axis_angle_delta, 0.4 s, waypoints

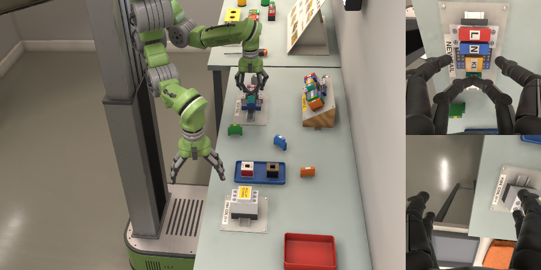R 238 -493 146, 0 0 -100, 98 19 0, 126, tips 18 -74 147, 18 74 147, -18 74 147, -18 -74 147. L 354 72 84, 1 -1 -100, 100 1 1, 63, tips 18 39 147, 18 -40 147, -18 -5 145, -18 4 145. Base. Camera 487 -1551 1142, -16 77 -62, 99 15 -7

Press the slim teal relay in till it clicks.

right position: 0.3 0.0 0.0; rotation: 0.13 0.99 -0.01 0.2; index: 0.0 0.0 0.0; middle: 0.0 0.0 0.0; ring: 0.0 0.0 0.0
left position: 0.0 0.9 1.5; rotation: 0.23 0.31 -0.92 2.2; gripper: 6.3; index: 0.0 -0.1 0.0; middle: 0.0 3.9 -3.0; ring: 0.0 -3.9 -3.0
base: 0.0 0.0 0.0
